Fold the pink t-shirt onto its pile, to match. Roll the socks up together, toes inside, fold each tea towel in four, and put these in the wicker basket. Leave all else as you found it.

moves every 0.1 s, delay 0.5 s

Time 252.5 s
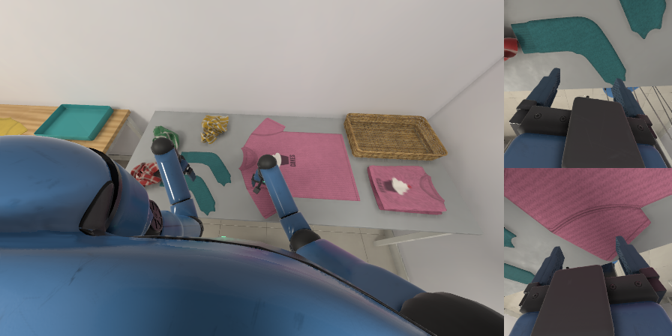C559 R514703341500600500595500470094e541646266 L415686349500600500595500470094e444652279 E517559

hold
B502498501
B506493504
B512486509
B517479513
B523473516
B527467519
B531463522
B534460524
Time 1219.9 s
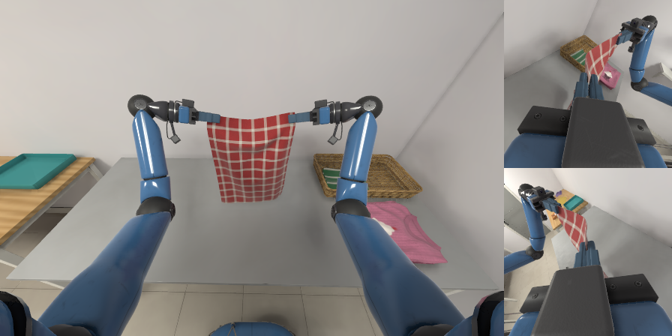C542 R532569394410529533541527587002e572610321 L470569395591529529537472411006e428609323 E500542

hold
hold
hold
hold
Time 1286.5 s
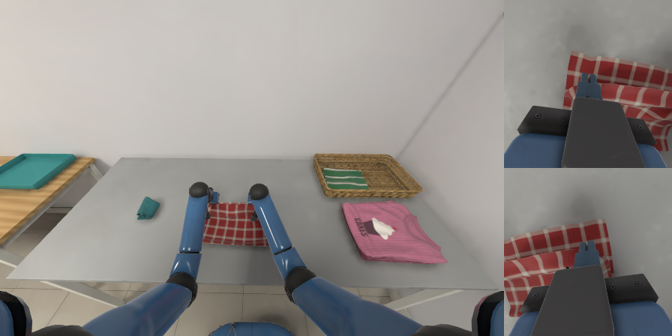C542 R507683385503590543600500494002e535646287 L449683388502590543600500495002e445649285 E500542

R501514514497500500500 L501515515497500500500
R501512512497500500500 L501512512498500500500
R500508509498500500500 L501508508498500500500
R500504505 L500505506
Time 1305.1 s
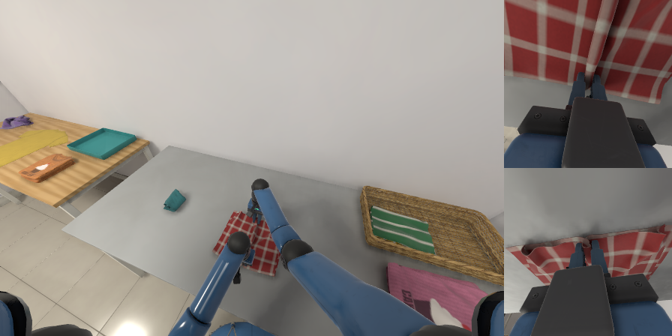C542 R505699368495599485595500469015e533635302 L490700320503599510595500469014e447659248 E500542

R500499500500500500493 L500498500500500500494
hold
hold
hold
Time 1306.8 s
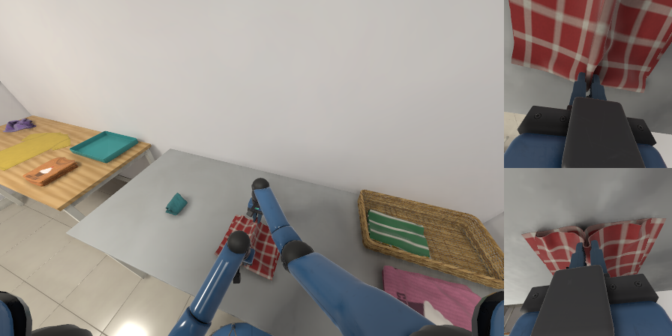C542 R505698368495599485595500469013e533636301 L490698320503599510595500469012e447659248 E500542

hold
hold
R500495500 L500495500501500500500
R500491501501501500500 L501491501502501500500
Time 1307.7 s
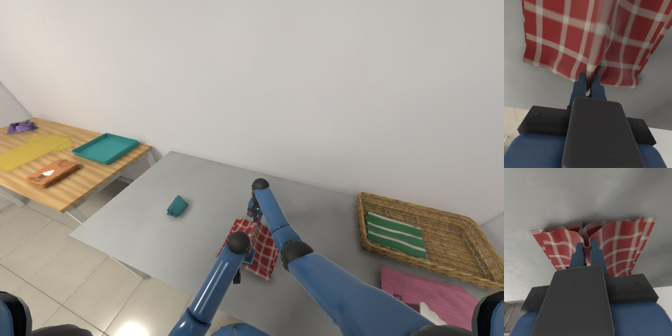C542 R505697368495599486595500468013e533636300 L490697320503599511595501468012e447659248 E500542

R510473504507507501500 L501472507508506503500
R514475503507508502500 L501474508508508504500
R517476502507510503500 L501476509507509505500
R519477501507510503500 L502477510508509505500
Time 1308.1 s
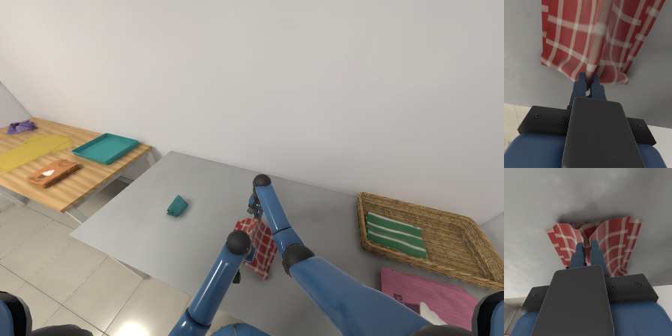C542 R508686369494600494594504466013e535639298 L491686322503598521594505466012e447659248 E500542

R519478502507510503500 L502478511508509505500
R518480502507510503500 L501480511507509506500
R516481502507511503500 L501481512506509507500
R515483503507511504500 L500482513506509507500
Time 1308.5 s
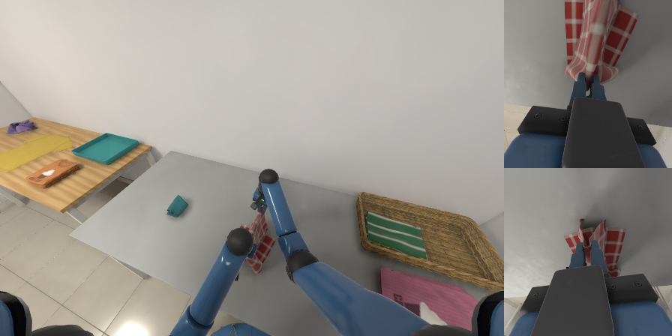C542 R513676370491599505589510455013e538642294 L491676325500595531589513457012e449658250 E500542

R514484503507510505500 L499484514505509507500
R514485503507510505500 L499485516505509508500
R515486503507511505500 L499485516505509508500
R515486503507511505500 L499485517505509508500
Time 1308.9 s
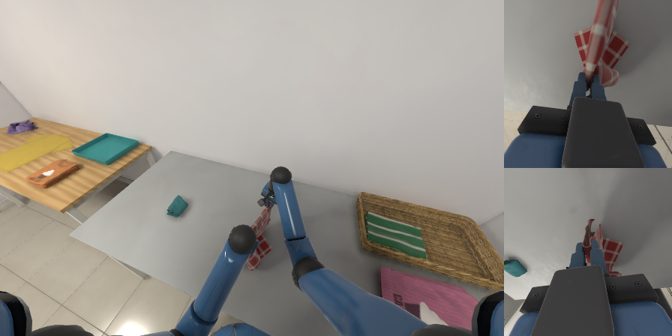C542 R521667371488598518580520444013e542645291 L492667330497591541581526447012e452658254 E500542

R513486503507511504500 L498486518505509508500
R511487503507511504500 L497487518505509508500
R509488503507511505500 L497488518505509508500
R507489502507511505500 L497489519504509508495
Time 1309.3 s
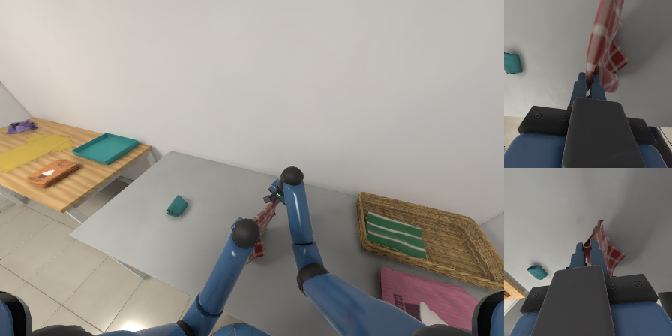C542 R527660373485594530568532434013e546647288 L491660337493587549569539439011e456657258 E500542

R506490502507510505500 L497489519504509507495
R504490502507510505500 L497490518505509507500
R501491502508510505500 L497491518506509507500
R499491502508510505500 L496491519505509507500
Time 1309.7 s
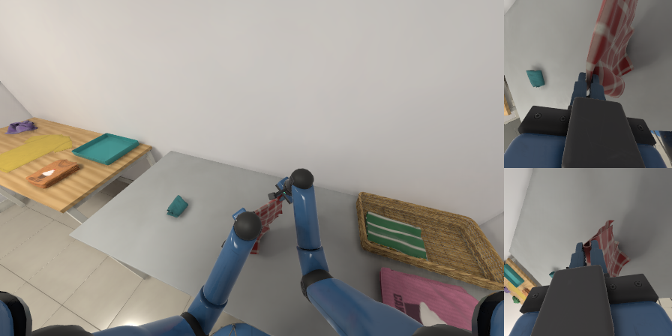C542 R533654374484588544552545427013e548649284 L490654346490582557552553433008e458656262 E500542

R500491501508510505500 L494491520505509507500
R500492501508510505500 L494492520505509507500
R500493502508510505500 L494492520505509506500
R500493502508510505500 L494492521506509506500
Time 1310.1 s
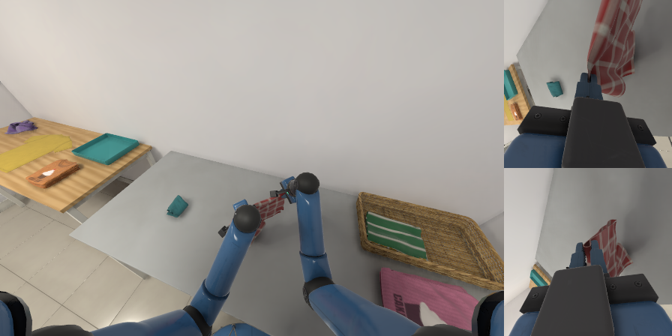C542 R534650375485583555538556426013e549651280 L489650353490577563539561431003e459655265 E500542

R499493501508510505500 L494493520506508507500
R499494501507509505500 L494494518504507506500
R499495501506507504500 L494495515503507505500
R499497500504505503500 L496497512503505503500
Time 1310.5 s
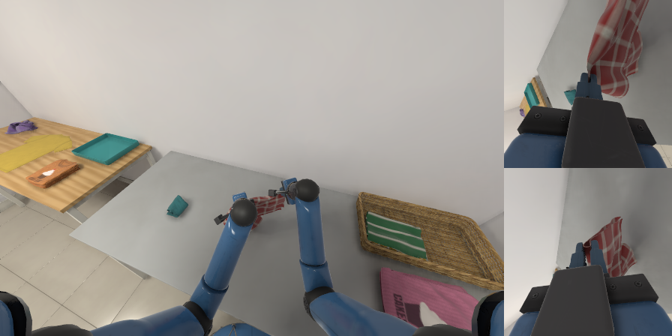C542 R534646376489573567520568429013e548653275 L486646363492571570520570432003e459654268 E500542

R500498500503504502500 L497498508503503502500
hold
hold
hold
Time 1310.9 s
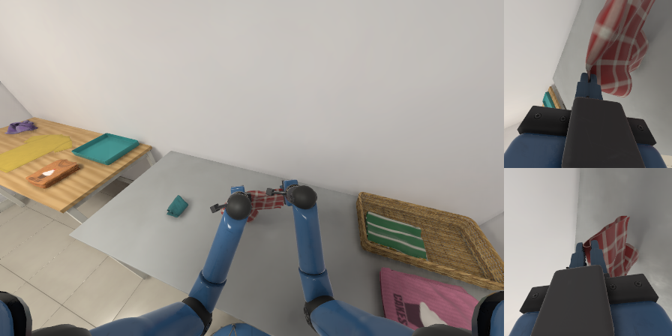C542 R534644376493566575507575435013e548655270 L484644371494566575507575435003e458654270 E500542

hold
hold
hold
hold
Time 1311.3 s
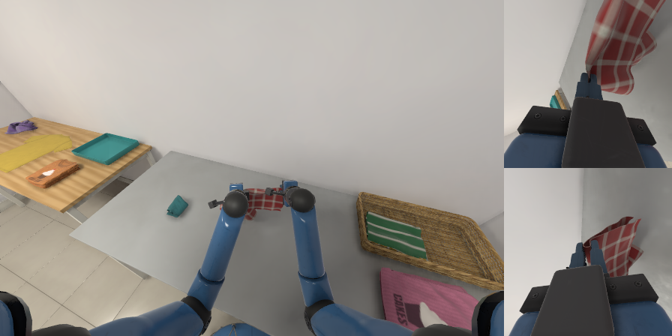C542 R534644376494564577504577436013e548655269 L483644372494564577505577436003e458654270 E500542

hold
hold
hold
hold
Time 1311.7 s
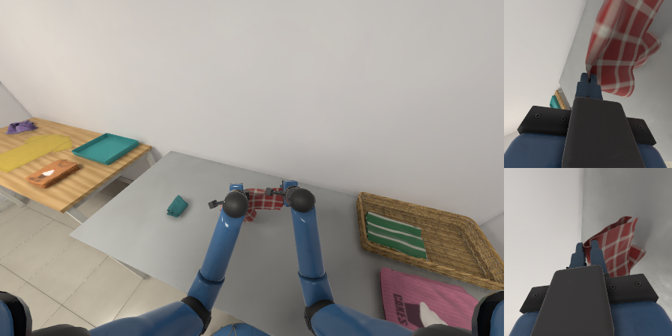C542 R534644376494564576504577436013e548655269 L483644372494564577505577436003e458654270 E500542

hold
hold
hold
hold
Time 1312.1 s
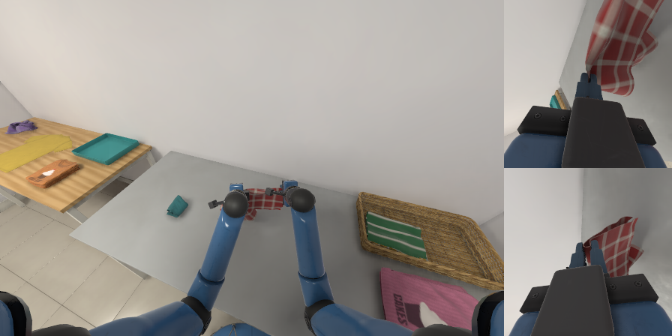C542 R534644376494564576504577436013e548655269 L483644372494564577505577436003e458654270 E500542

hold
hold
hold
hold
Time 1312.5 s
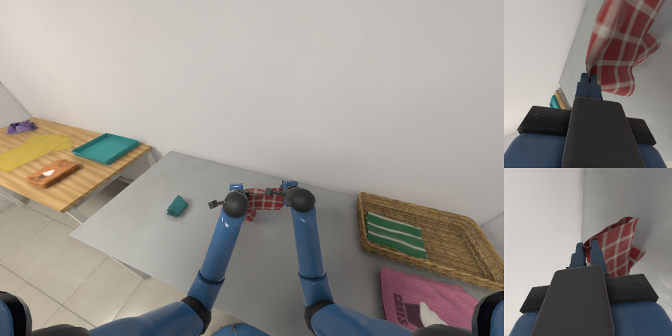C542 R534644376494564576504577436013e548655269 L483644372494564577505577436003e458654270 E500542

hold
hold
hold
hold
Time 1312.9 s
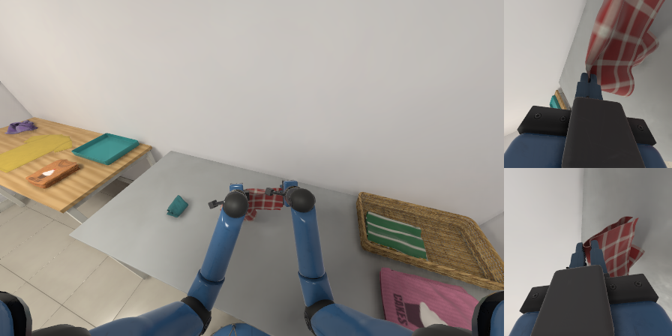C542 R534644376494564576504577436013e548655269 L483644372494564577505577436003e458654270 E500542

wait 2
R501501497 L501501498499501500500
R503503494499500500500 L503503495
R505506491 L505505492499500500500
R507507487499501500500 L507507489499501500500
R509508484498501499500 L508509485498501500500
R510510482497501499500 L509509483498501500500
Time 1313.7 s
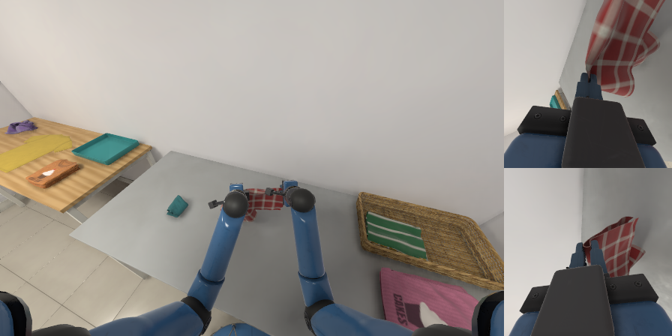C542 R534644376494564576504577436013e548655268 L484644372495565576505576436003e458654270 E500542

R510511480497501500500 L510510483497501500500
R509511480498501500500 L510511483497501500500
R510511480498502500500 L510511482497501500500
R510511479497502500500 L509511481498501500500
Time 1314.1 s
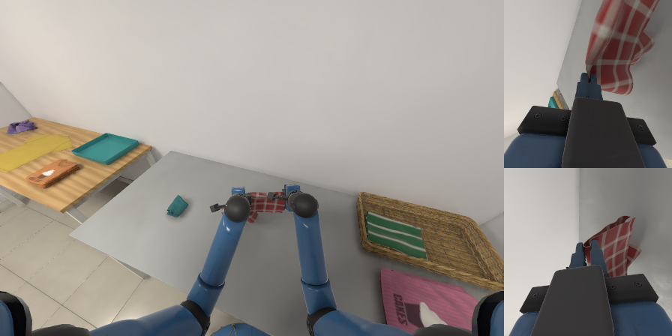C542 R537647370495566575504575434013e549657263 L486647367496566575504575434003e457655267 E500542

R509510479 L509509481498501500500
R508508479498501499500 L509508480498501500500
R508508479 L508508480498501500500
R509507478498501500500 L508508480498501500500
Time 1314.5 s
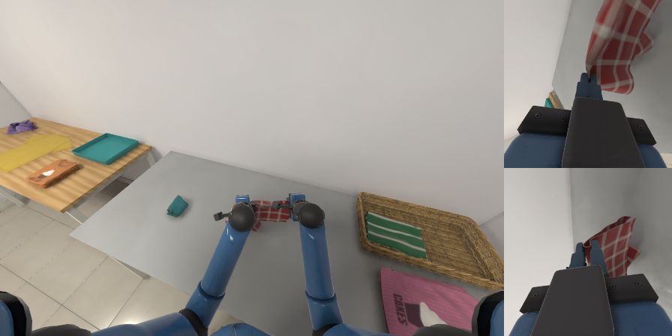C542 R541652362497569573503573432013e551658254 L491652360497569572503572431003e456656262 E500542

R509507478 L508507481498501500500
R508508478498501500500 L508508480498501500500
R508509479498501500500 L508509480498501500500
R508511480498501500500 L508510481498501500500
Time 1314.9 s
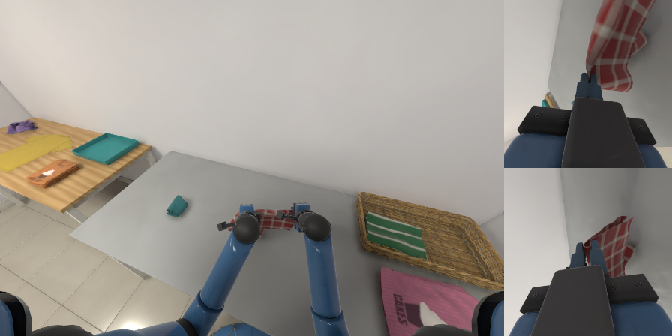C542 R545656352498571571502571429013e552659245 L494656351498571570502570429003e454657257 E500542

R507515483497501500500 L508514484498501500500
R507518486497501500500 L507518488497501500500
R505521491497500500500 L505522492496501500500
R503523496497500500500 L503523496496500499500
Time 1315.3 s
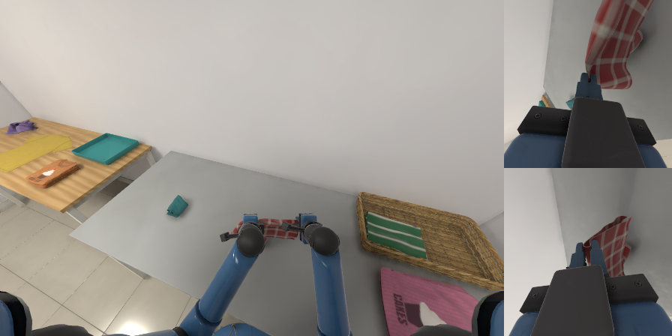C542 R549660343499573569501569427013e553658234 L498660342499573568501568427003e452658252 E500542

R502521504496500500500 L502521504496500499500
R501519512496500500500 L500519512496500500500
R500517517497500499500 L499517516497500500500
R499516518497500499500 L500516518497500500500
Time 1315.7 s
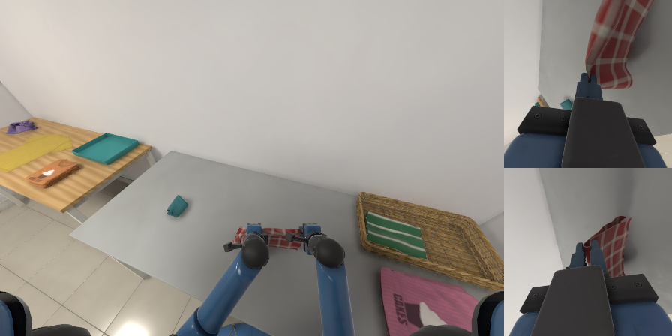C542 R552667337499576565500565424013e552657226 L501667337499576565500565424003e450659249 E500542

R499516517496500500500 L500516517497501500500
R500516516497500500500 L500516516497501500500
R500516516497500500500 L500517515497500500500
R500517516497500500500 L499517516497500500500
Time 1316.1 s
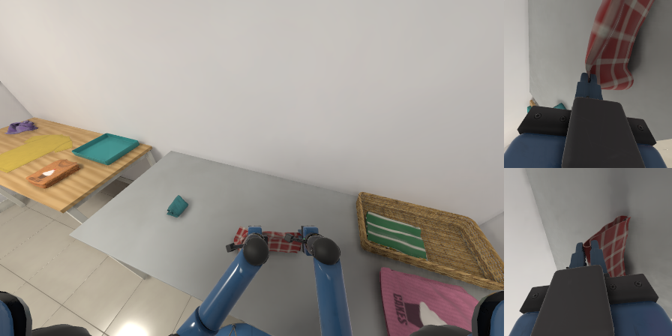C542 R552676341500579561501561421013e552658230 L501676341500579561500561421003e451658250 E500542

R500518515497500500500 L500517516497500500500
R500518515497500500500 L500518515496500500500
R500518514497500500500 L500518514497500500500
R500519514497500500500 L499519514498500500500
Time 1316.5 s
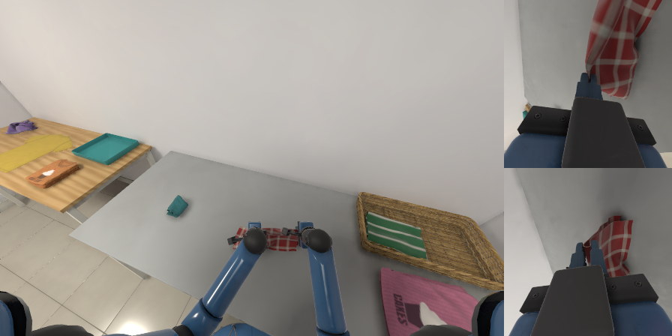C542 R552684348500582557501557418013e552659238 L501684348500582557500557418003e453658255 E500542

R500519513498500500500 L500519513498500500500
R499519513498500500500 L500519512497500500500
R500518513497500500500 L500518513497500500500
R500518513497500500500 L500519513498500500500
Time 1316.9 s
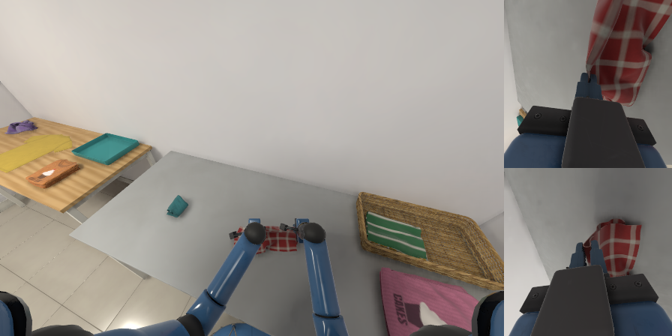C542 R552693356500585553501553415013e552659246 L501693356500585552500552415003e456657260 E500542

R500517511 L500517512498500499500
R500514509499500500500 L500514509498500499500
R500510506499500500500 L500509506499500500500
R500506504499500500500 L500507504
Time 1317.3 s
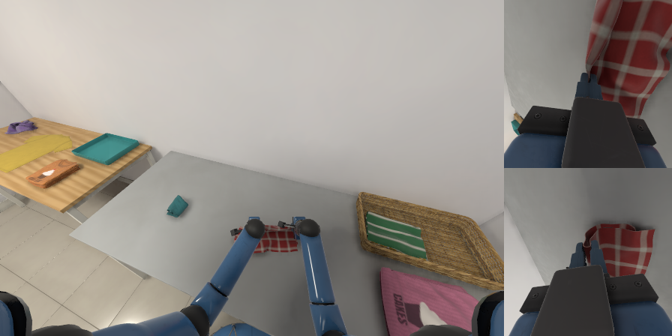C542 R552701361500587550501550413013e552658253 L501701361500587549500549413003e458655265 E500542

R500503502
hold
hold
hold
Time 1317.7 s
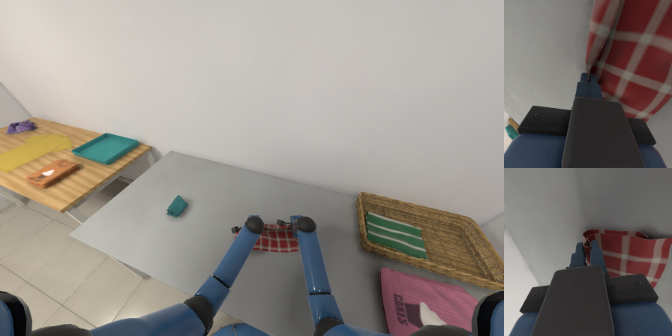C542 R552707366500588547500547412013e552658257 L501707365500588547500547412003e460654269 E500542

R500499500500500500527 L499500500500500500531
hold
R500500500 L500500500
hold
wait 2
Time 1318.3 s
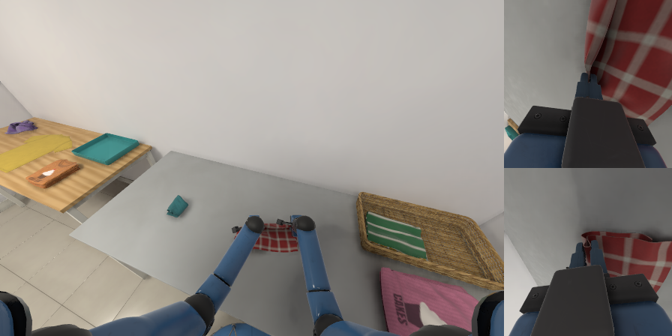C542 R552708366500588547500547412013e552658259 L501708366500588547500547412003e460654270 E500542

hold
hold
hold
hold
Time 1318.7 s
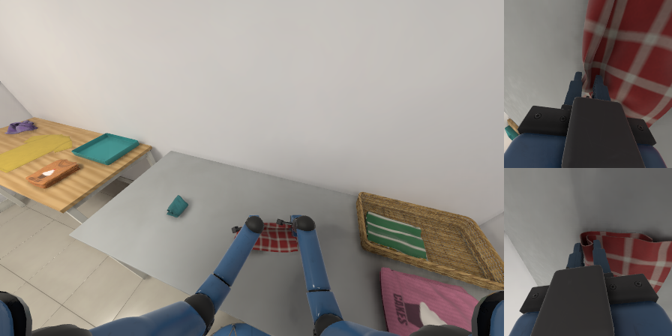C542 R552708366500588547500547412035e552658259 L501708366500588547500547412034e460654270 E500542

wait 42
R500499500 L500499500
R500498501 L500498501
R500496503 L500496503
R500493504 L500493504
R500489505 L500489504
R499484505 L500485505
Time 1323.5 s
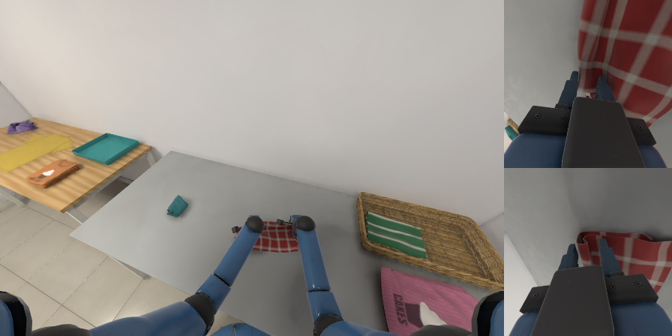C542 R552708366500588547500547412040e552658259 L501708366500588547500547412034e460654270 E500542

R499481503 L500481504
R500479501 L500479501
R500483500 L500483500
R500492500 L500491500
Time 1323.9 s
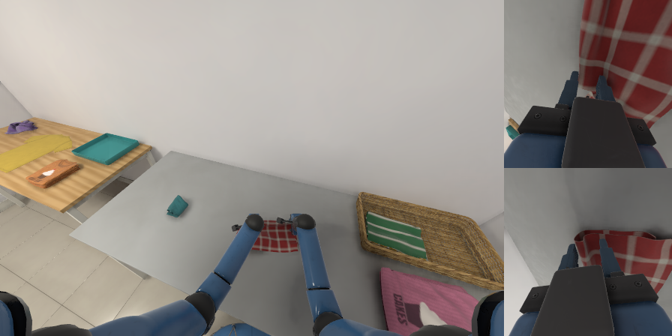C542 R552705368500588547500547412040e552657260 L501705368500588547500547412034e461653271 E500542

R500498500
L500500500
hold
hold
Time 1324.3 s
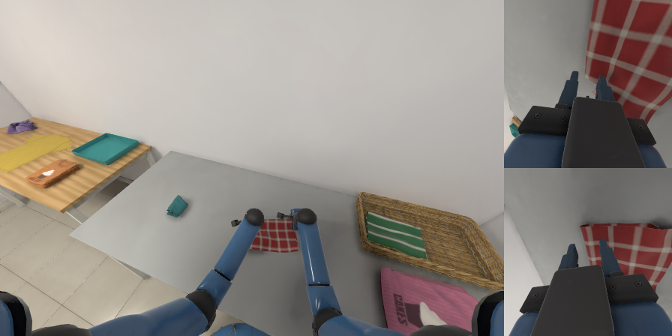C542 R552697369500588547500547412040e552657262 L501697369500588547500547412034e461653272 E500542

R500500499499498499494
R499500497499496498500
R499501495498493498500
R499502493496490496500
R499502491495488495500
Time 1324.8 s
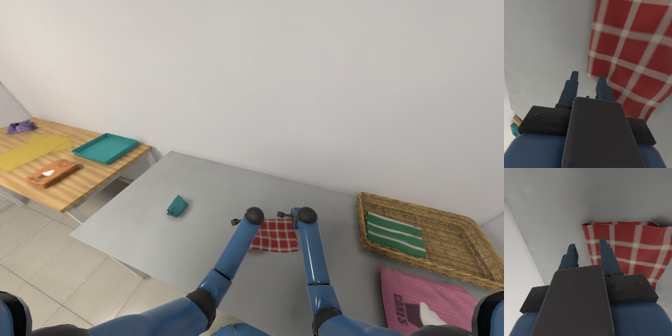C542 R552696369500588547500547412040e552657262 L501696369500588547500547412034e461653272 E500542

R499502490495487494500
R499503489495486494500
R498503489494485494500
R499503489494485494500
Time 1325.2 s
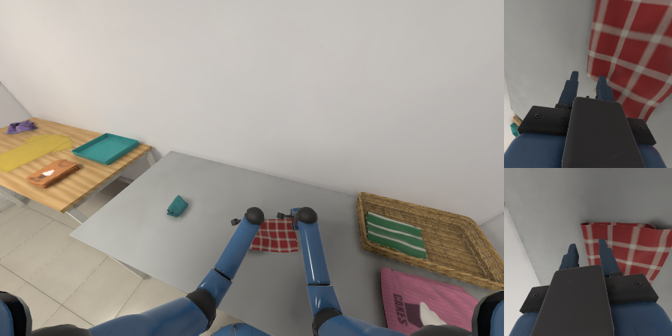C542 R552697367499590544509544411034e552657262 L501696369500588547500547412034e461653272 E500542

R499502489494485495500
R499502489494485495500
R499503489495485495500
R499503488495485496500
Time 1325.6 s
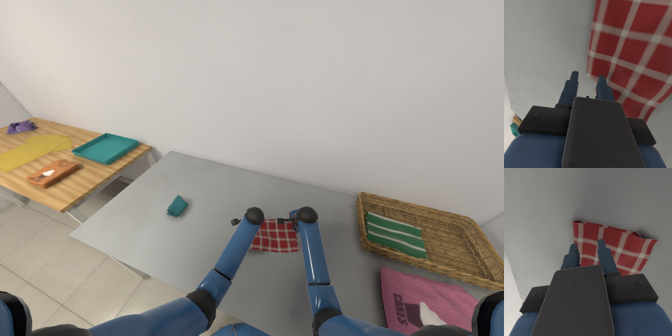C542 R551698363499593537531536412034e552657262 L501696369500588547500547412034e461653272 E500542

R499503488494485496500
R499503489494485496500
R498503489494484497500
R498503488495484497500
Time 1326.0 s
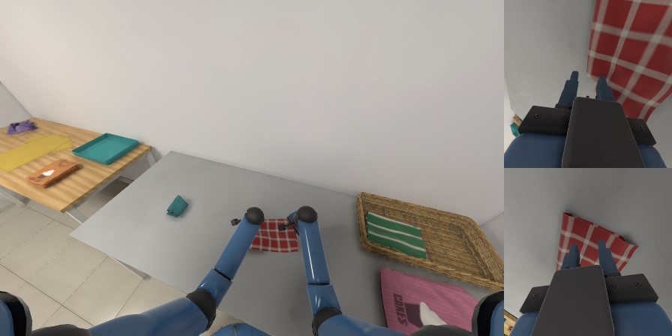C542 R550700357499596528556523421034e552657262 L501696369500588547500547412034e461653272 E500542

R499503488495484497500
R499504488494484498500
R499504489494485498500
R500504489494485498500
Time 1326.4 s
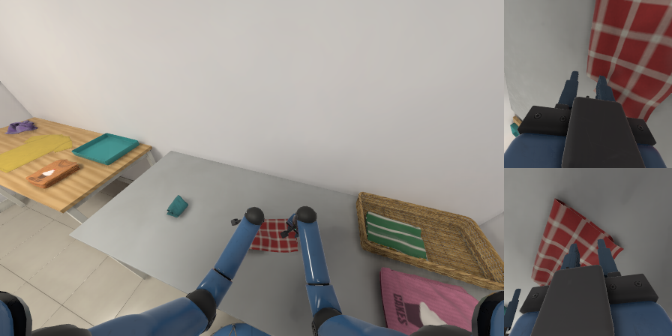C542 R550701353499598520572515432034e552657262 L501696369500588547500547412034e461653272 E500542

R499504488495484498500
R499504488495484499500
R499503488494485500500
R499503488494485500500
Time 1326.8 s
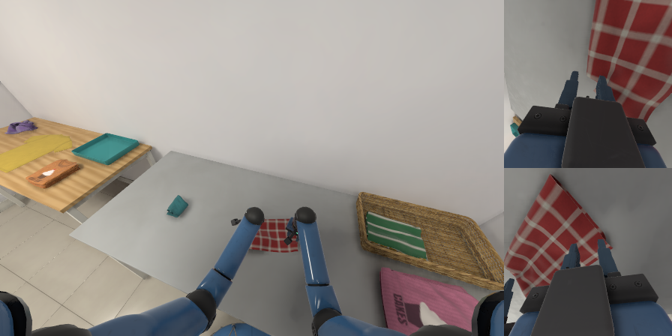C542 R549703347499599511588506454034e552657262 L501696369500588547500547412034e461653272 E500542

R499504489495484500500
R500504490495486500500
R500503491496489500500
R500502493497492500500
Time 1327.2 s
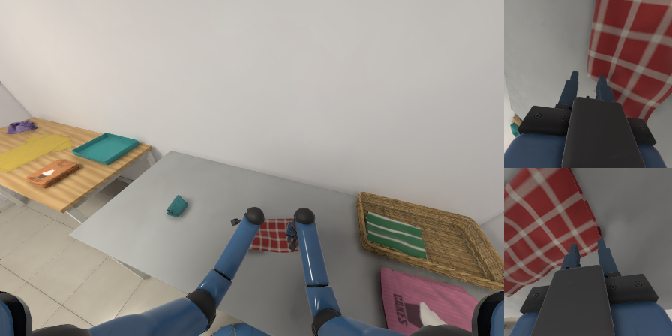C542 R549704342499600503596502473034e552657262 L501696369500588547500547412034e461653272 E500542

R500501495498494499500
hold
hold
hold
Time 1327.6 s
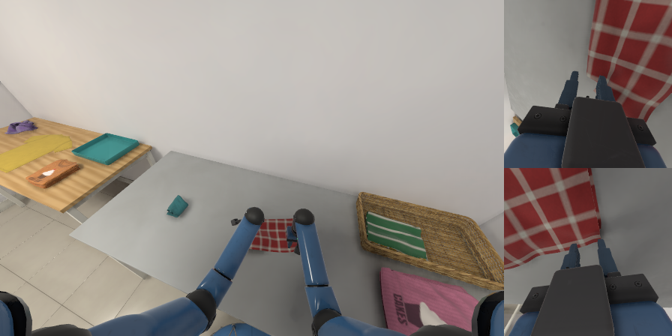C542 R549706337499600495600501497034e552657261 L501696369500588547500547412034e461653272 E500542

R500501500
R500503500
R500506500
R500507500500500501500
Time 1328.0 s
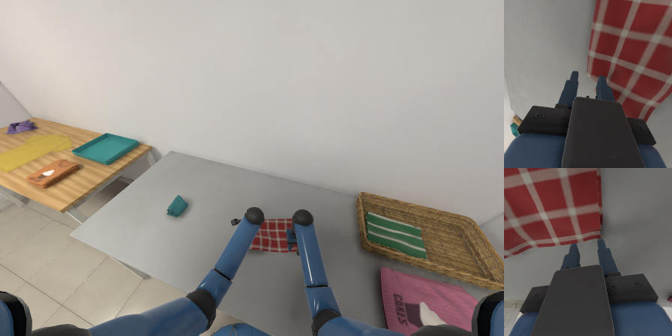C542 R549706336500600493600500502034e552657261 L501696369500588547500547412034e461653272 E500542

R499508500
R500508499
R500506499
R500504500
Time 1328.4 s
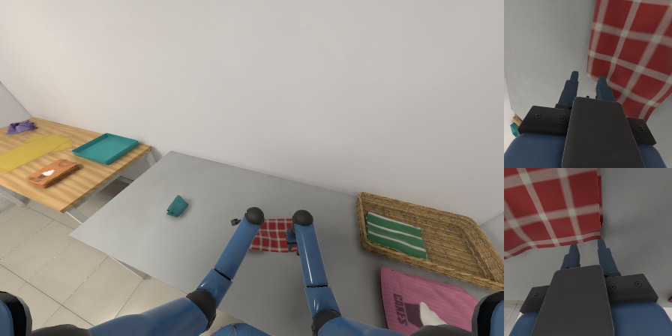C542 R549708336500600493600500502034e552657261 L501696369500588547500547412034e461653272 E500542

hold
hold
hold
R500500500
